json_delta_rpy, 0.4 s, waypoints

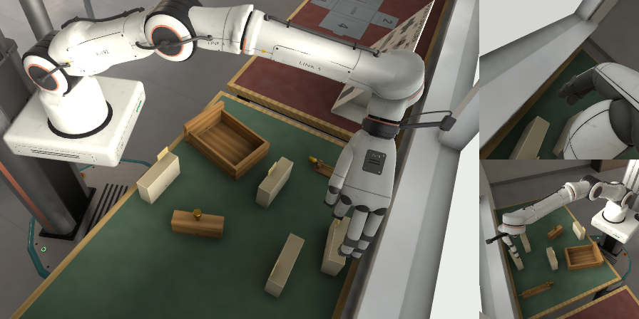R 779 -255 938, 3 0 -100, -21 -98 -1, 136, tips 21 -15 176, 34 148 177, 9 148 178, -14 57 94, -30 55 85. Base. Camera 533 -635 1567, -2 62 -79, 99 11 7

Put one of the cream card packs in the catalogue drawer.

{"arm": {"position": {"x": 5.1, "y": -1.1, "z": -44.9}, "rotation": {"roll": -0.3, "pitch": 1.1, "yaw": -0.5}, "thumb": {"thumb_x": -0.1, "thumb_y": -0.2, "thumb_z": 0.6}, "middle": {"middle_x": 0.0, "middle_y": -0.2, "middle_z": 0.0}, "ring": {"ring_x": -0.4, "ring_y": 0.0, "ring_z": -0.3}, "little": {"little_x": 0.3, "little_y": 0.0, "little_z": -0.2}}, "base": {"forward": -0.1, "left": -0.1, "turn_left": 0.0}}
